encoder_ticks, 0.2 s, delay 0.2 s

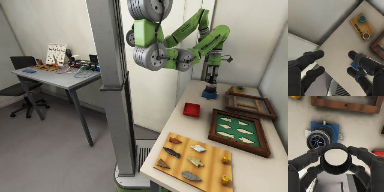R joints -35 -1 65 49 122 146 -95, 460 69 139, 0 1 -100, -32 -95 -1, 40, tips 20 -28 145, 18 29 146, -18 28 146, -18 -29 146. L joints 7 -36 96 67 129 132 -133, 500 264 249, 36 9 -93, 25 -97 0, 45, tips 18 31 147, 18 -31 146, -18 -31 146, -18 31 146. Torso joints 753. Base. Camera 78 -710 459, -5 87 -49, 100 3 -4
1651,2036,2784,2603,3435,3708,970,40,20,-28,145,18,29,146,-18,28,146,-18,-29,146,2133,1633,3142,2810,3513,3554,538,45,18,31,147,18,-31,146,-18,-31,146,-18,31,146,753,0,0,2048

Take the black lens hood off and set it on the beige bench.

1667,1878,2780,2761,3429,3712,1126,26,18,5,131,19,-17,122,-17,-18,122,-17,17,122,2133,1634,3141,2810,3514,3553,539,46,18,31,147,18,-31,147,-18,-31,147,-18,31,147,753,0,0,2048
